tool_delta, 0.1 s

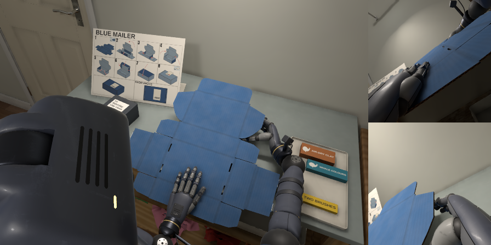R 259 725 734, -82 21 54, 52 -14 84, 96, tips 15 -13 123, 21 106 124, 4 106 125, -13 107 122, -28 104 102. L 40 869 522, 31 60 73, -23 80 -56, 29, tips 55 -104 74, 27 -144 96, 4 -153 101, -18 -145 97, -40 -123 85. Base. Camera 1601, 1 69 72, 100 -1 0

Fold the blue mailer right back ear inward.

R500501500t500500500i500500500r500500500 L499502499494499501501t501500500i500500499m500500500r500500500l500500500 B500500500
